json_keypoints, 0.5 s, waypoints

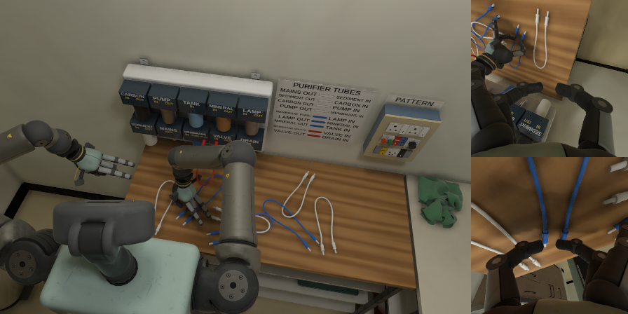R 456 22 34, -27 2 -96, -41 -91 10, 17, tips 0 -18 128, 23 103 129, 0 17 130, -23 102 129. L 447 266 252, 14 -37 -92, 0 93 -37, 17, tips 0 18 129, 23 -102 129, 0 -17 130, -23 -102 129. Base. Camera -132 -258 1329, 56 8 -83, 16 -99 2
{"right": {"points": [488.0, 20.0, 149.9, 463.7, 38.8, 32.4, 448.5, 5.0, 36.1], "thumb": [0.0, -18.1, 128.4], "index": [23.0, 102.6, 128.7], "middle": [0.0, 16.9, 130.4], "ring": [-23.0, 102.5, 129.4]}, "left": {"points": [430.2, 310.9, 362.0, 447.0, 283.9, 244.8, 446.9, 249.1, 258.8], "thumb": [0.0, 18.1, 128.8], "index": [23.0, -102.2, 129.2], "middle": [0.0, -17.1, 130.5], "ring": [-23.0, -102.3, 129.4]}, "base": [0.0, 0.0, 0.000]}

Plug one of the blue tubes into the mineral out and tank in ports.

{"right": {"points": [487.8, 21.8, 117.8, 463.8, 39.6, 0.1, 448.4, 5.5, 4.1], "thumb": [0.0, -18.4, 128.5], "index": [23.0, 101.9, 128.9], "middle": [0.0, 17.0, 130.3], "ring": [-23.0, 102.8, 129.3]}, "left": {"points": [430.3, 311.1, 361.9, 447.1, 284.2, 244.6, 447.0, 249.3, 258.7], "thumb": [0.0, 18.4, 128.9], "index": [23.0, -101.6, 129.8], "middle": [0.0, -16.7, 130.4], "ring": [-23.0, -101.9, 129.8]}, "base": [0.0, -0.1, 0.000]}
